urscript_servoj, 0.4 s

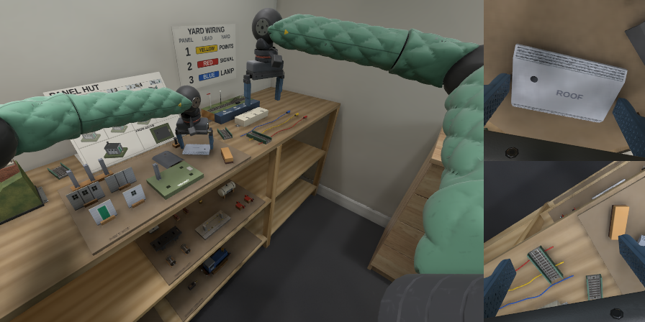R joints 122 65 -108 102 -75 98 -144, 730 -464 241, 0 0 -100, 0 100 0, 110. L joints 98 -1 -103 65 -84 73 35, 891 -261 35, 15 -9 -99, 52 86 0, 110. Torso joints 504. Camera 140 -50 481, 72 -40 -57, -49 -87 0
servoj([2.1282, 1.1354, -1.8920, 1.7819, -1.3162, 1.7032, -2.5158]) # right
rq_move(0) # right
servoj([1.7028, -0.0207, -1.7957, 1.1423, -1.4622, 1.2700, 0.6143]) # left
rq_move(0) # left
set_torso([0.504])

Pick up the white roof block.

servoj([1.6919, -0.0226, -1.8017, 1.1416, -1.4702, 1.2594, 0.6167]) # left
